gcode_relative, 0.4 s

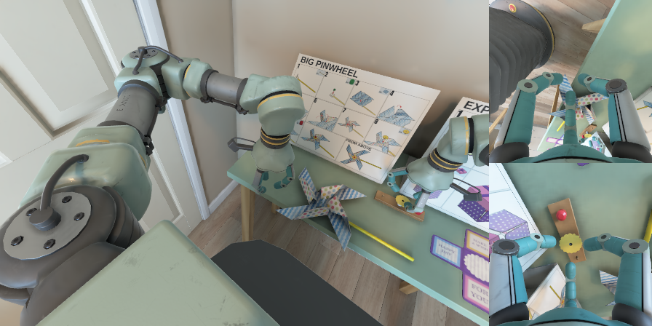R 640 -84 44, 0 0 -100, -73 68 0, 46, tips 0 -33 138, 26 15 132, -26 15 133. L 380 218 125, 0 0 -100, 54 84 0, 28, tips 0 22 146, 19 -11 147, -19 -11 147. Base. Camera 87 52 578, 50 43 -75, 64 -77 0

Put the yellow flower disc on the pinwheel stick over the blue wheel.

T1 G91 G1 X0.3 Y0.1 Z-14.0 A0.0 B0.0 C0.0 S43.0
T1 M100 (thumb) 0.0 5.3 -6.5
T1 M100 (index) 0.4 -0.5 -0.1
T1 M100 (middle) -0.6 -0.5 0.0
T2 G91 G1 X0.0 Y0.0 Z0.0 A0.0 B0.0 C0.0 S27.8
